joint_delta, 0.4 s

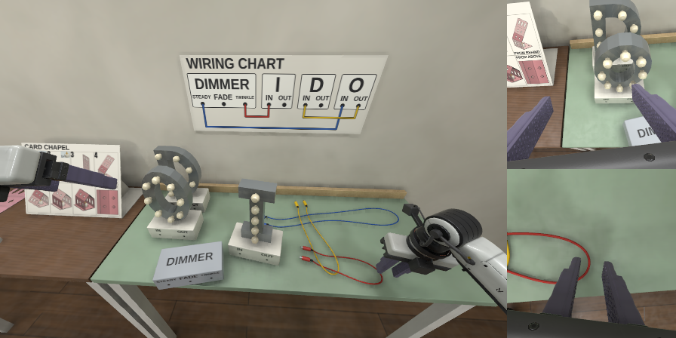R joints 14 47 -11 108 -135 98 33, 443 -387 44, 18 -4 -98, -23 -97 0, 31. L joints 23 79 10 134 -106 92 45, 441 380 349, 67 6 -74, 9 -100 0, 111. Torso joints 400. Base. Head 2 34. Camera 159 3 588, 83 3 -56, 3 -100 0

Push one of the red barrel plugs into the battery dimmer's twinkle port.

R503496467456498460492500 L503502498499502499500500
